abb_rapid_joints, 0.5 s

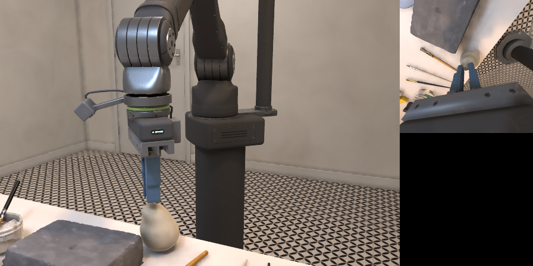R joints -60 57 61 0 62 60, 359 583 841, 0 0 -100, 0 -100 0, 14. Camera 468 1116 1053, -33 -92 -22, -94 34 -1
MoveAbsJ [-59.8,56.6,61.0,0.2,62.5,59.7], vmax, fine, tool0;
g_MoveTo 13.5;

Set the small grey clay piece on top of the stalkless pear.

MoveAbsJ [-59.8,57.1,61.1,0.2,61.9,59.7], vmax, fine, tool0;
g_MoveTo 50.5;
